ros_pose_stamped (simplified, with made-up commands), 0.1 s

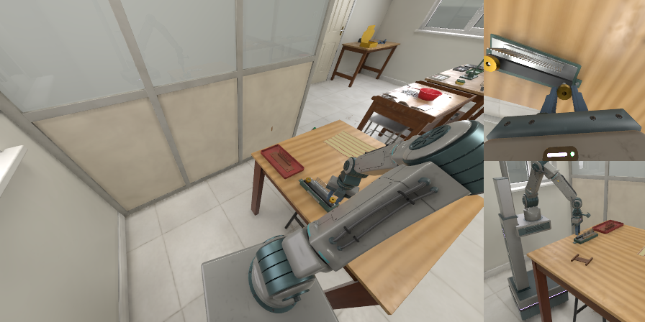R 259 -404 844, 0 1 -100, -81 -59 0, 27. Base. Camera 1 126 1515, 67 -21 -71, -30 -96 0
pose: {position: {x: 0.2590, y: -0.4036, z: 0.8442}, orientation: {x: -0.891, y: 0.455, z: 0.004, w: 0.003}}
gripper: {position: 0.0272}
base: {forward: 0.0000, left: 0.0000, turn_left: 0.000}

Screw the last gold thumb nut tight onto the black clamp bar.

pose: {position: {x: 0.2605, y: -0.4051, z: 0.8374}, orientation: {x: -0.891, y: 0.455, z: 0.003, w: 0.002}}
gripper: {position: 0.0004}
